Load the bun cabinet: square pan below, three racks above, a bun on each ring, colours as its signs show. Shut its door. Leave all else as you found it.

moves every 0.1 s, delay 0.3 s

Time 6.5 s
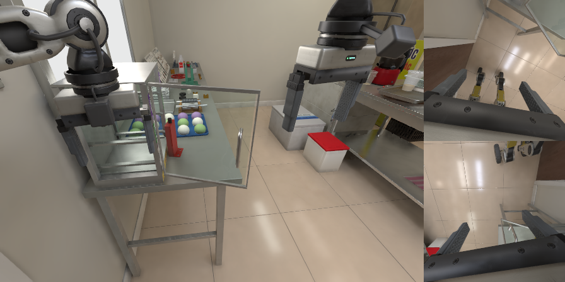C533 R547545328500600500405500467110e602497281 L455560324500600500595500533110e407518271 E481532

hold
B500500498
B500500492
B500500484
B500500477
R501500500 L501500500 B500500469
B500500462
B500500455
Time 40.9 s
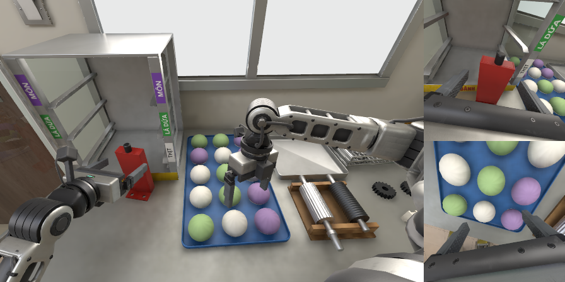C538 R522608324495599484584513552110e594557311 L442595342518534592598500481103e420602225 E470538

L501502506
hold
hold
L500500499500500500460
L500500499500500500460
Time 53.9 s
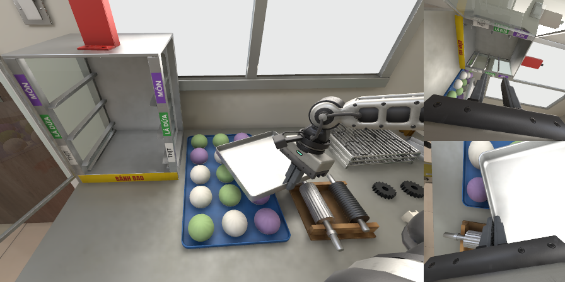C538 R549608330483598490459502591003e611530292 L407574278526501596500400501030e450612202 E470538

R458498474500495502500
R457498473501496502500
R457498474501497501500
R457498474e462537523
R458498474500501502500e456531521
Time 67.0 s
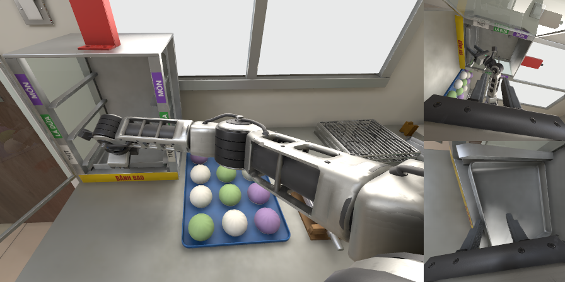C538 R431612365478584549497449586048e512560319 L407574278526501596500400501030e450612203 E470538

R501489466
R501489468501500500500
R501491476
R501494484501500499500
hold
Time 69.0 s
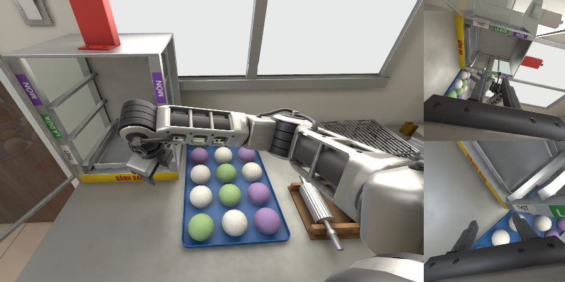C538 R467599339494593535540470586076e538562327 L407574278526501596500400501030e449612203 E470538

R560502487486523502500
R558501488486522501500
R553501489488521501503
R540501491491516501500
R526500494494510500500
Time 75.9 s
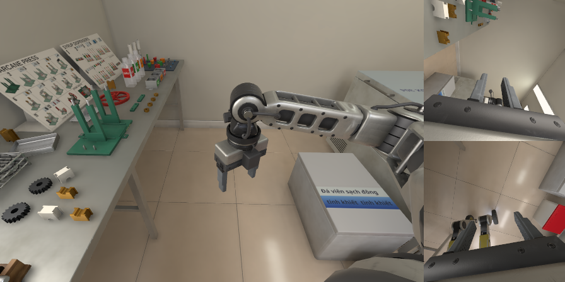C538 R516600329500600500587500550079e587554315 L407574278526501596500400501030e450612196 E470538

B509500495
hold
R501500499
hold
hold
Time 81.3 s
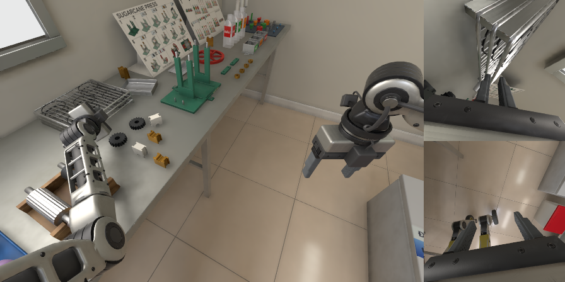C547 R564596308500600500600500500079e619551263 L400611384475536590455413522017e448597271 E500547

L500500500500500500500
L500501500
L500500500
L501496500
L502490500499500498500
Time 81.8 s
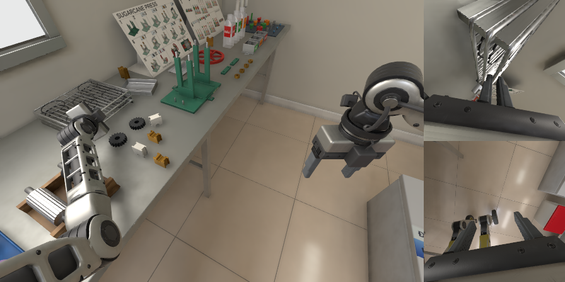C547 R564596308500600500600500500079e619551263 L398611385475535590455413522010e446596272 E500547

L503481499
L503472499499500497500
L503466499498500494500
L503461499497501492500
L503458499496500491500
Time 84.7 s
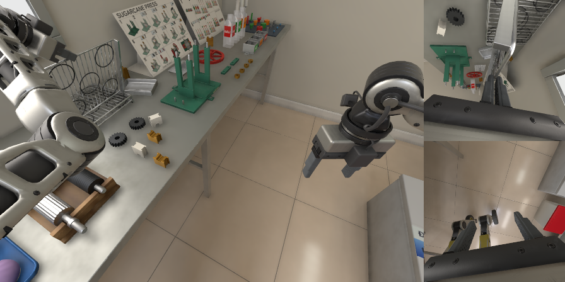C547 R564596308500600500600500500079e619551263 L403561383511568573414470541017e441561300 E500547

L499505501496498502500
L499508503492497504500
L498512505488496506500
L498514506486495507500
L497515505485495507500
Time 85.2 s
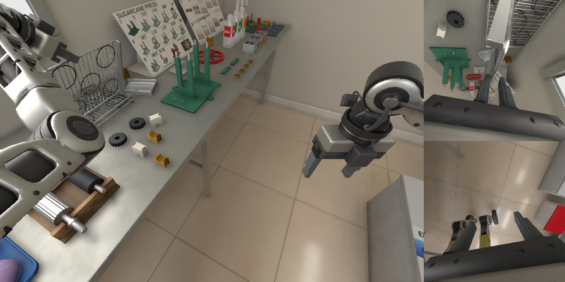C547 R564596308500600500600500500079e619551263 L403562383508571570414470541018e441561300 E500547

L497514505485495507500
L497514505485494507500
L497512504487495506500
L498509502491496505500
L499505501495498503482
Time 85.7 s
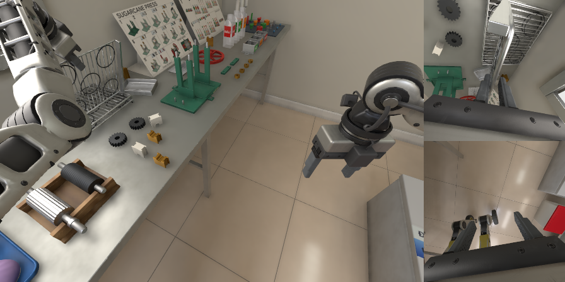C547 R564596308500600500600500500079e619551263 L401570386492587548414469541018e438554303 E500547

hold
hold
L500500500
L500498500500500501500
L500495500500502502500
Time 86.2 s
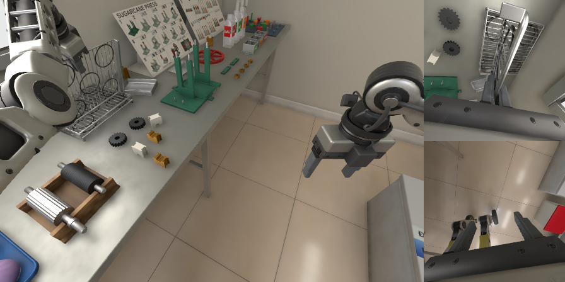C547 R564596308500600500600500500079e619551263 L400573387485592537414469541005e434547304 E500547

L501490499502505504500
L502486498503508504500
L505487496504513505500
L506486493505518505500
L509489490505521505500
L510492489504522505500
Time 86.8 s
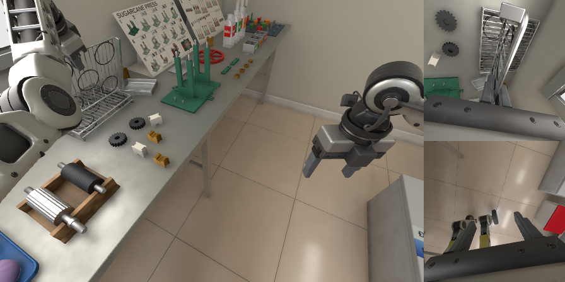C547 R564596308500600500600500500079e619551263 L401570387483590539419465546005e436549304 E500547

L511495488504523504500
L512495488505523503500
L512496487506523503500
L512498487508523503500
L512500487509522502500
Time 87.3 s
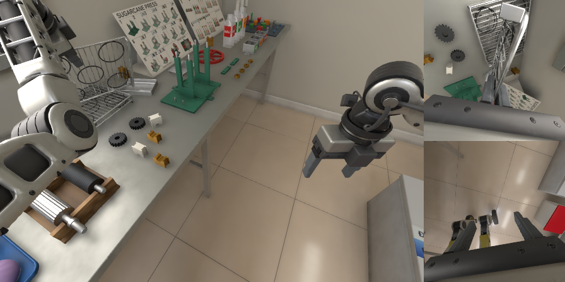C547 R564596308500600500600500500079e619551263 L406565381494585552446454570005e439558301 E500547

L512501487510521502500
L513501486511521501500
L513501486512521501500
L513501485512521501500
L514501484511521501500
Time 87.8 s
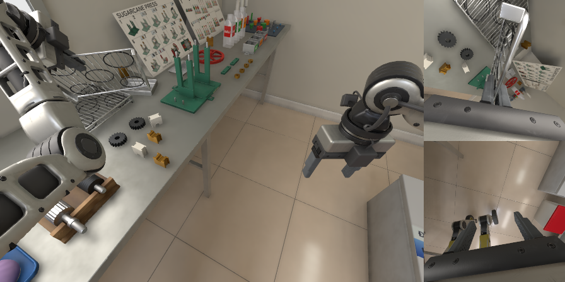C547 R564596308500600500600500500079e619551263 L412565374515577562481440578005e440568297 E500547

L516502482511520500500
L518503478512518498500e502518487
L521504473512515497500e500526479
L524505467512513496500e499533471
L527507463512511494500e499536464
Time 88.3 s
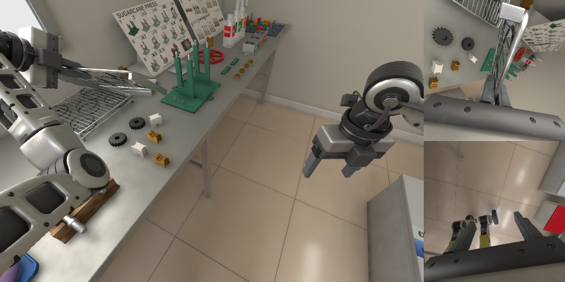C547 R564596308500600500600500500079e619551263 L420566365541563566512424564005e441576292 E500547

L528507461512510492500e500536459
L529507460511510492500e500533454
L529507459511510492500e500530450
L529506459512510492500e500526446
L529506459512510492500e499522442
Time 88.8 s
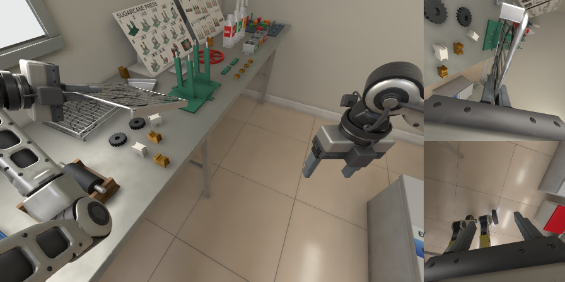C547 R564596308500600499600500500079e619551263 L433569347562542566517410541005e440594275 E500547

L529506459512509492500e500517441
L528507458511509492500e510512446
L527507461510509493500e512506451
L523505467510508493500e509502456
L517504474508506494500e505499465
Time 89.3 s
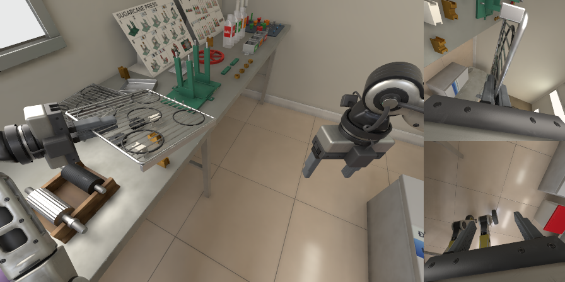C547 R564596308500600499600500500079e619551263 L449573325578519560510402517005e440607246 E500547

L512502482505504496500e502498476
L507501489503503498500e500499486
hold
hold
hold
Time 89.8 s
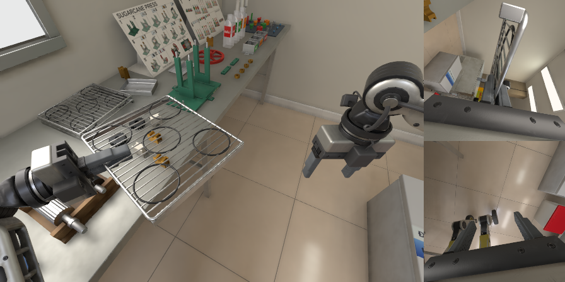C547 R564596308500600500600500500079e619551263 L459576309586502551502400502005e444608224 E500547

Le498500498
Le491499494
hold
L500500500e495499496
L501500500501500498500
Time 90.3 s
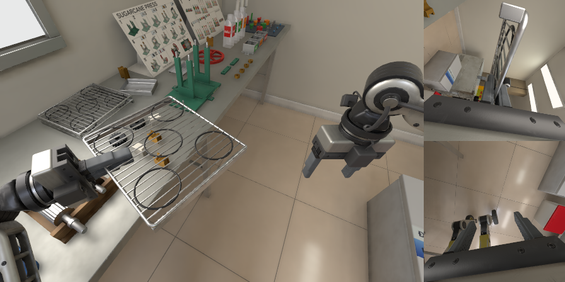C547 R564596308500600500600500500079e619551263 L460576307587501550501400500005e443608223 E500547

hold
L500499500
hold
hold
B498500504
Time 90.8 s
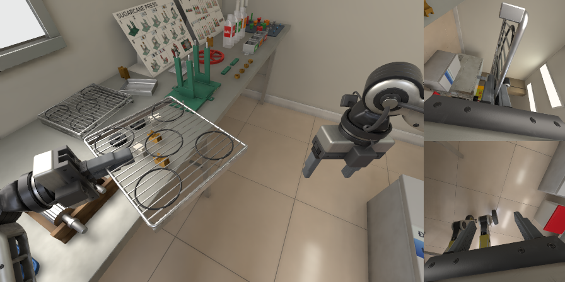C547 R564596308500600500600500500079e619551263 L461576307587500550500400500005e441608221 E500547

B495500511
B491500520
B487500529
R499500500 B483499538
L499498499 B479499546
B476499554
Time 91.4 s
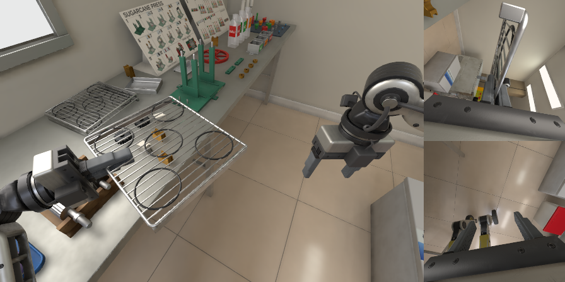C547 R564596308500600499600500500079e619551263 L461576307587500550500400500005e441608221 E500547

B473499561
B471498566
R500499500 B469498570
B468498575
R499500500 B466497578
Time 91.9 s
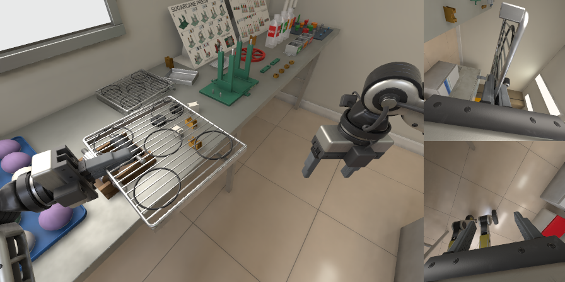C547 R564596308500600499600500500079e619551263 L460576307587500550500400500005e441608221 E500547

B465497580
L500499499 B464497580
B465498580
B466498579
B467497577
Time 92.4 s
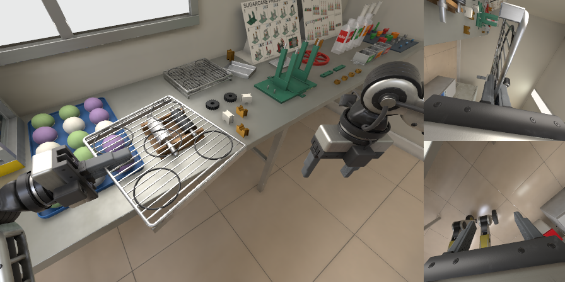C547 R564596308500600499600500500079e619551263 L460576307587500550500400500005e441608221 E500547

B468497573
B469498569
L501499500500500499500 B472499564
B475499557
R501500500 B478499550
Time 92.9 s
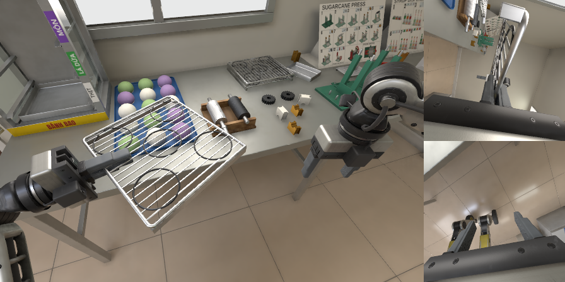C547 R564596308500600499600500500079e619551263 L460576307587500550500400500005e441608221 E500547

L501500501 B481499543
B485499535
L501499501 B489500526
R501500500 B493500516
R501500500 L501499500 B497500507
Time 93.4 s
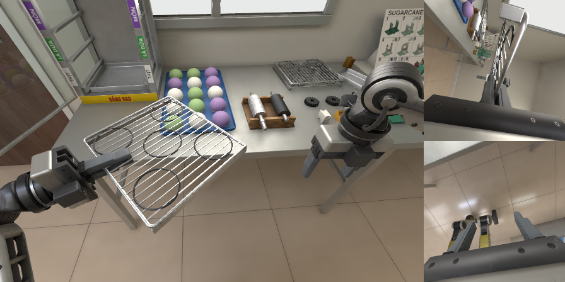C547 R564596308500600500600500500079e619551263 L460576307587500550500400500005e441608221 E500547

hold
hold
hold
L500499500
hold
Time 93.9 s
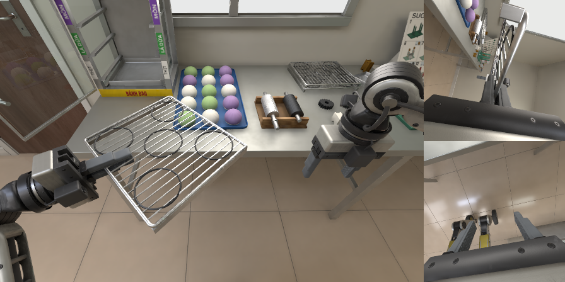C547 R564596308500600500600500500079e619551263 L461576307587500550500400500005e441608221 E500547

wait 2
B505500505
B514500514
B526501526
B537501537
L499500501 B546502547
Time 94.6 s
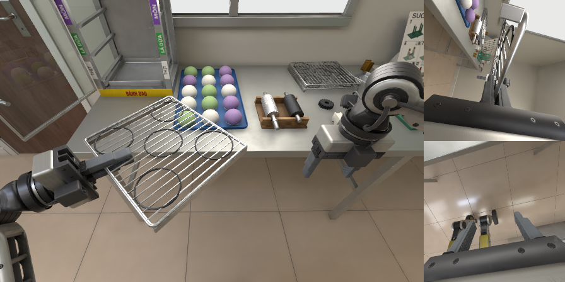C547 R564596308500600500600500500079e619551263 L461576307587500550500400500005e441608221 E500547

R499500501 B554503555
R499500501 L499500500 B560503560
B563503564
B564504566
R499500500 B564504565
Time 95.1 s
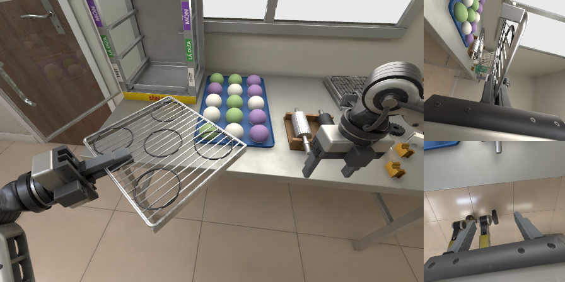C547 R564596308500600500600500500079e619551263 L460576307587500550500400500005e440608221 E500547

B561504561
B555503556
B548502550
B540502541
B530501530
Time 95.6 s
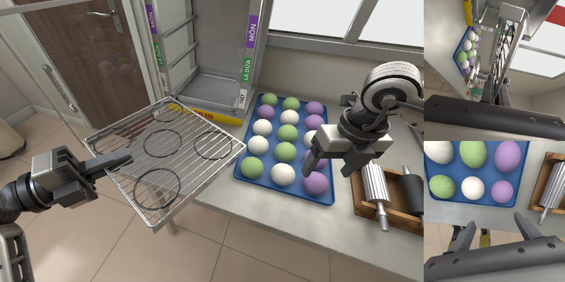C547 R564596308500600499600500500079e619551263 L460576307587500550500400500005e441608220 E500547

B518500519
R501499498 L501498499 B507500508
hold
hold
hold
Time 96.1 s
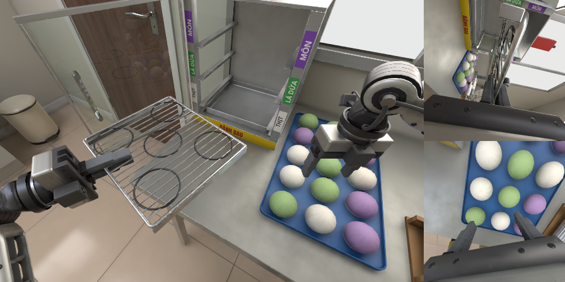C547 R564596308500600499600500500079e619551263 L460576307587500550500400500005e441608220 E500547

R501500500
hold
hold
hold
R509504498500498500500 L504504500501499499500
R520509495500495500500 L509509501501497499500
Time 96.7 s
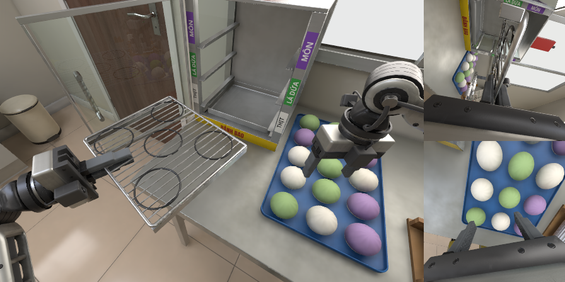C547 R564596308500600500600500500079e619551263 L460576307587500550500400500005e441608221 E500547

R534515491500492500500 L516516502501495499500e510497481
R545520489500489500500 L521523503501494499500e505494472
R550521488500487500500 L527531504501492499500e504491467
R549520488501488500500 L530535504501491499500e503489468
R539516490501491500500 L529537503500492500500e504491475
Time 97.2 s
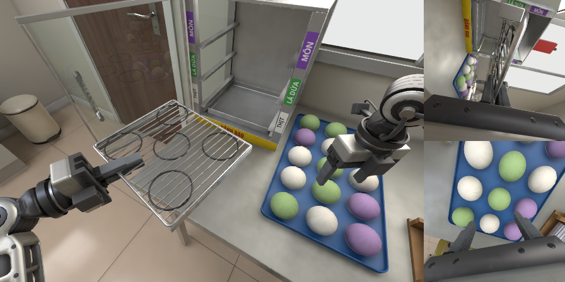C547 R575601305500600499600500509079e623548255 L466582308584499555499400499005e444607216 E500547

R525511493500494500500 L525538503500493500500e503493483
R512506497500497500500 L518539502501495499500e501496490
L512539501501497499500e496498496
R501500500 L506535500500498500500e497501500
L501530500e501502503
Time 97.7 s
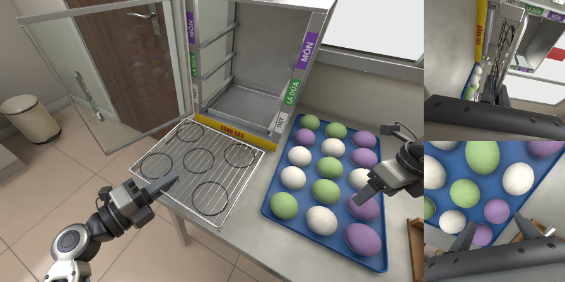C547 R595610300500600500597500526079e628539239 L480602310574498567499400498005e447602202 E500547

L500521500e503502504
L500513500e503501504
L500506500
L500501500
hold
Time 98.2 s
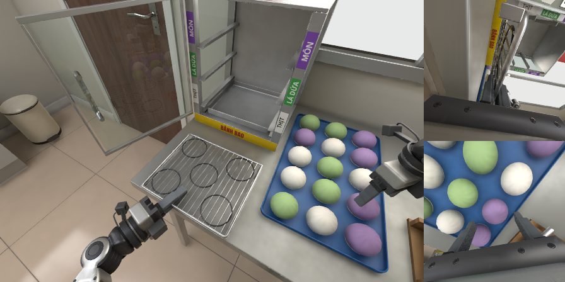C547 R596610300500600500597500526079e629538238 L482618310572499569500400498005e447602202 E500547

hold
R499506500
R499514500500499500500
R500524500
R500529501
R500525501
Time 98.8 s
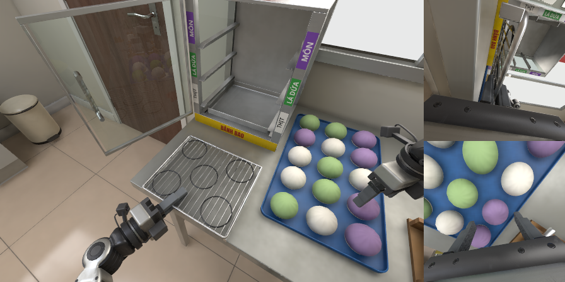C547 R596612300500600500596500526079e629539238 L482619310572499569500400498005e447603202 E500547

R500517500
R500508500
hold
hold
R500500499500500500488
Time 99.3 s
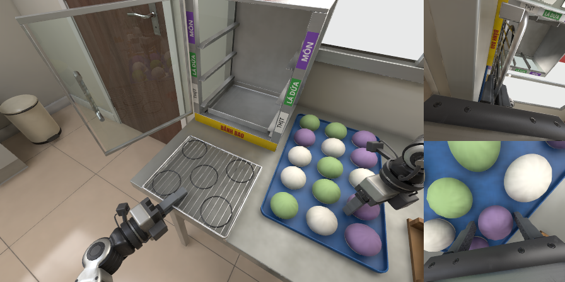C547 R596624300500600500596500527079e628543241 L482619310572499569500400498005e447603202 E500547

hold
hold
R500500500
R500500500500500500497
hold
R500500500500500500494
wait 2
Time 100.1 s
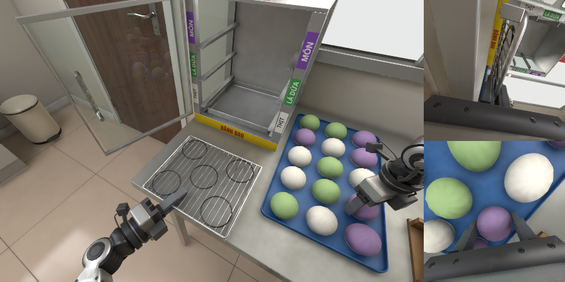C547 R596624300500600500596500527066e628543241 L482619310572499569500400498005e447603202 E500547

hold
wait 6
R501493500
R501485501
R497474501
R490466501
